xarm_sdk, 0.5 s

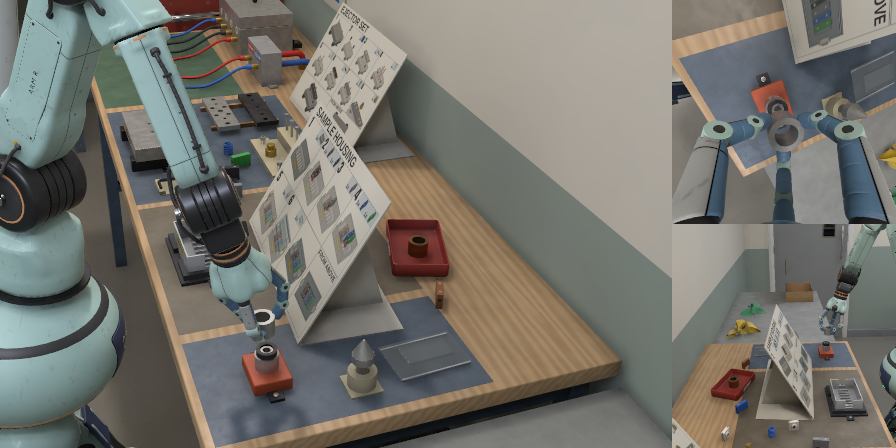R 300 -184 973, 29 12 -95, 72 -68 14, 35, tips 0 -25 147, 22 13 146, -22 12 146. Base. Camera 120 -1218 1784, 23 82 -52, 97 -25 3
arm.set_servo_cartesian([299.6, -183.7, 972.9, 171.8, -16.7, 49.0])
arm.set_gripper_position(207)
arm.move_thumb(0.0, -24.6, 146.6)
arm.move_index(22.3, 12.9, 146.0)
arm.move_middle(-22.4, 12.5, 146.1)
base.move(0.0, 0.0, 0.0)

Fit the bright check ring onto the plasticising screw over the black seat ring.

arm.set_servo_cartesian([308.9, -176.8, 938.2, 173.8, -15.4, 48.5])
arm.set_gripper_position(119)
arm.move_thumb(0.0, -11.0, 141.4)
arm.move_index(6.5, 3.1, 138.8)
arm.move_middle(-6.2, 2.8, 138.1)
base.move(-0.1, -0.1, 0.0)
